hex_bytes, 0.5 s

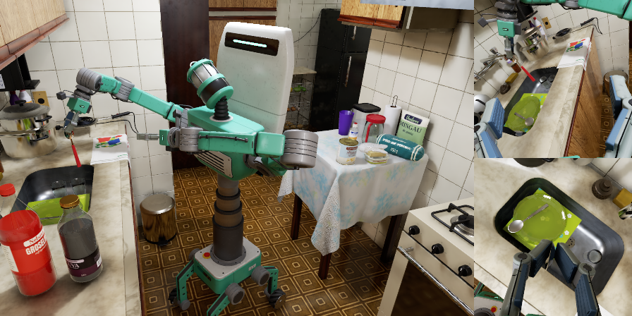R -664 501 1235, -39 83 -40, -71 1 71, 7. L -287 470 1114, -69 23 68, 72 22 66, 116. Base. Camera 1675, 1 45 89, 100 -2 0

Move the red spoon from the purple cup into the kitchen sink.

800800800800800800FF7800800800800800800000879815764
